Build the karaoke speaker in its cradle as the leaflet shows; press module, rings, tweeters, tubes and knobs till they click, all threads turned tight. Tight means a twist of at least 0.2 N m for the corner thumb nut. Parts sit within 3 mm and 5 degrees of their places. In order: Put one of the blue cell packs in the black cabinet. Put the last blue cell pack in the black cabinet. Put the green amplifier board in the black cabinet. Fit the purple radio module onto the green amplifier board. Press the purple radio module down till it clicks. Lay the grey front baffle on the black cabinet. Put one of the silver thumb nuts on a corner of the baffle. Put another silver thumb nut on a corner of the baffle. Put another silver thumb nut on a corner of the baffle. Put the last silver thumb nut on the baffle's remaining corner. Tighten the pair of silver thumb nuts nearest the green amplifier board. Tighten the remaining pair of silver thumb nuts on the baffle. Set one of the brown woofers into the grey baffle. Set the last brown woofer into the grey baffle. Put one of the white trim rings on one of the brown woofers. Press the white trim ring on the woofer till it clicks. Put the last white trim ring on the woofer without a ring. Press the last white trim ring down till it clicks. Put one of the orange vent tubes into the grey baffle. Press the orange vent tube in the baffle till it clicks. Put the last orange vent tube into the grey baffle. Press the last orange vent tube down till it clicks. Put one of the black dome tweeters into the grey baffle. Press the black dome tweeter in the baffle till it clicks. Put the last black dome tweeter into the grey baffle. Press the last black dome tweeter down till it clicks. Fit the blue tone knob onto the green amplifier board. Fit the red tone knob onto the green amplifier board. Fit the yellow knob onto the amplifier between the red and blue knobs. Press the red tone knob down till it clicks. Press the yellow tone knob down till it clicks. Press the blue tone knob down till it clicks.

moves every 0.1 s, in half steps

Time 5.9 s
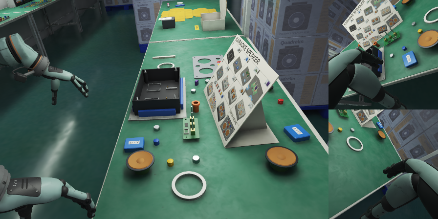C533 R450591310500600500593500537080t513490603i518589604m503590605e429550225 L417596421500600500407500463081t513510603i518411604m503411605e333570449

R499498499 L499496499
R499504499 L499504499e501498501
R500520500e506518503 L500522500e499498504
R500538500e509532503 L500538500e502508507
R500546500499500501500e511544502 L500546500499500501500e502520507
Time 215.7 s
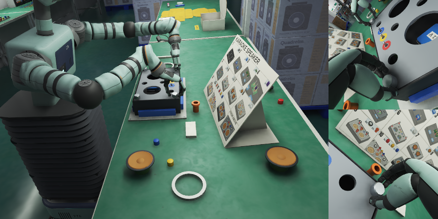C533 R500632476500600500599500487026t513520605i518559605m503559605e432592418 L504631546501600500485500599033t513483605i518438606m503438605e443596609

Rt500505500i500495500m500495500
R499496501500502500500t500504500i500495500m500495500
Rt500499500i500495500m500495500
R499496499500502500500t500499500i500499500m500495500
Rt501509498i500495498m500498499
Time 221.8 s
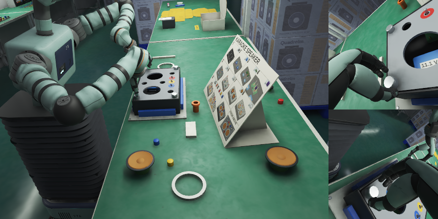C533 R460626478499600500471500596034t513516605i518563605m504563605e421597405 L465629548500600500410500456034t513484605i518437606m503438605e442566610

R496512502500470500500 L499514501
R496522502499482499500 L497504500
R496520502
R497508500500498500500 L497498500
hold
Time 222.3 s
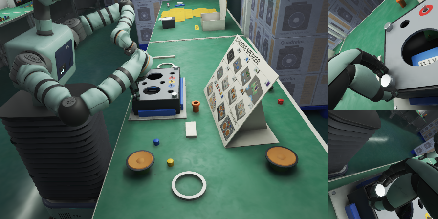C533 R460631478500600500459500591034t513516605i518563605m504563605e422600407 L465631548500600500410500456034t513484605i518437606m503438605e442568609

hold
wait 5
R497496503t500506500i500496501m500495500 Lt500493500i500506500m500505500
R497496503501502499500 L499496501500502500500
Rt500506500i500495500m500495500 Li500506500m500505500
R497498500500502500500i500493500m500495500 L497496500499502499500t500494500i500506500m500505500
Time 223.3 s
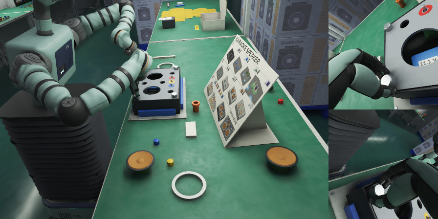C533 R460631479500600500460500592025t513520605i518558606m504557605e422600407 L465631548500600500410500457022t513478605i518443606m503443605e442568610

Rt500500499i500493500m500495500 Lt500499500i500506500m500505500
R499498501500502500500i500494500m500495500 L499496501500502500500i500506499m500503500
R499496501500504500500i500495500m500494500 L497496500500504500500t500493498i499504499m500501499
R497496500499504499500t500507499i500496498m500499499 L497498500500504500500t501484495i499507497m500503498
R499498499499508499500t501514497i499492497m500498498 L497496500500508500500t502478493i499511496m500505498
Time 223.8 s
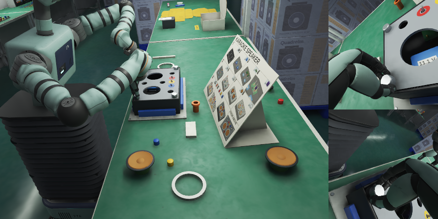C533 R459631479500600500463500593019t513521604i518553606m504553606e422600407 L465631548500600500408500460018t513476605i518447605m503445605e442569611

R499498499500518500500t502521494i499488495m500496497 L497496500500518500500t501482494i499510496
R497496500500552500500i499487495m500494497 L496496502500552500500t501481494i499511496
R497496503500586500500 L496496502499588501500t500486496i500509497m501504498
R497496503501600499500e455492463 L494496503497604500500
R497496503501604499500 L494496503499608499500t500484495i500510497m501505498
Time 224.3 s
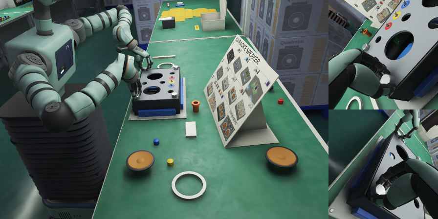C533 R460631479500600499529501596017t512523604i518552605m503553605e413599399 L464631548499600500404499527017t514475605i518446605m503445605e432577626

R497496503501604499500 L496496502499610499500t500482494i499512496m500506498
R499496501500602500500 L497496503497610500500t500481494m500507498
R499496501501602501500 L500496503497608500500
R499496501501604499500 L500496503497606500500
R499496501500604500500 L500496503497606500500
